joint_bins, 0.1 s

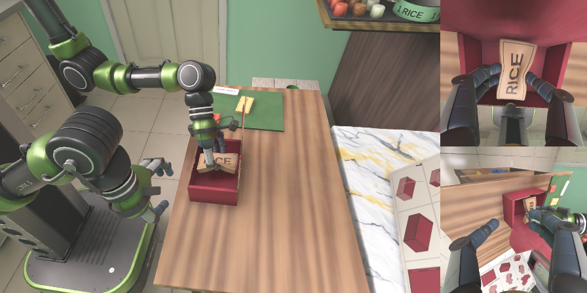R joints -6 1 122 -7 -112 -87, 478 -112 191, 17 58 -80, -13 82 56, 49, tips 0 -34 145, 12 33 147, -12 33 146. L joints -11 9 95 36 -82 98, 570 63 92, 25 0 -97, 0 -100 0, 39, tips 0 27 145, 12 -27 147, -12 -31 147. Torso joints 605. Base. Camera 641 -390 663, -9 65 -75, 99 13 -1

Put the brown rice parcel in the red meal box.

128 128 128 128 128 128 99 128 128 128 128 128 128 128 128 128 128 128 120 129 135 123 49 128 128 128 128 128 128 128 128 128 128 128 128 128
